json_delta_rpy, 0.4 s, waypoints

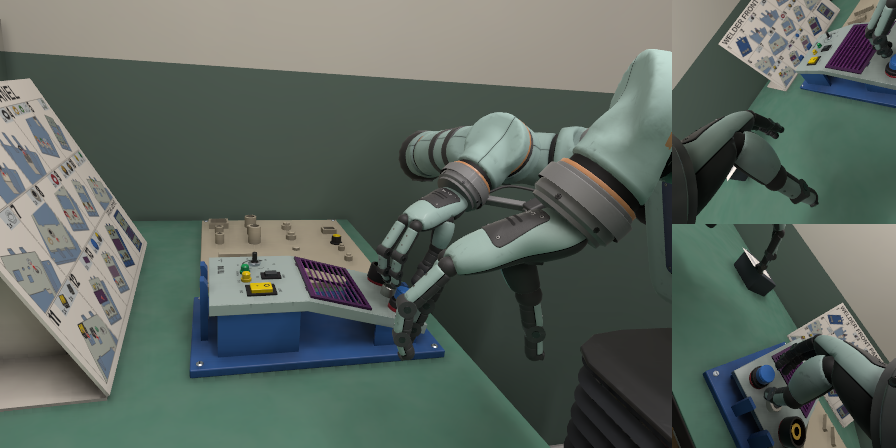R 492 -77 69, 26 2 -97, 87 44 24, 28, tips 13 19 105, 20 59 105, 6 60 106. L 504 134 104, 0 -1 -100, -99 15 0, 81, tips 13 10 103, 17 -88 105, 3 -88 105. Base. Camera 661 447 294, -15 -94 -29, -99 13 7

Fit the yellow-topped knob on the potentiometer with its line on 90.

{"right": {"position": {"x": 17.8, "y": -140.6, "z": 4.1}, "rotation": {"roll": -0.6, "pitch": 6.8, "yaw": 1.5}, "thumb": {"thumb_x": 0.2, "thumb_y": 0.1, "thumb_z": 0.0}, "index": {"index_x": 0.0, "index_y": -0.1, "index_z": 0.0}, "middle": {"middle_x": 0.0, "middle_y": 0.2, "middle_z": -0.7}}, "left": {"position": {"x": -0.4, "y": -1.1, "z": 0.3}, "rotation": {"roll": 0.1, "pitch": 0.0, "yaw": 0.0}, "thumb": {"thumb_x": -0.2, "thumb_y": 0.8, "thumb_z": -0.1}, "index": {"index_x": 0.0, "index_y": 0.0, "index_z": 0.1}, "middle": {"middle_x": 0.1, "middle_y": -0.1, "middle_z": -0.1}}}
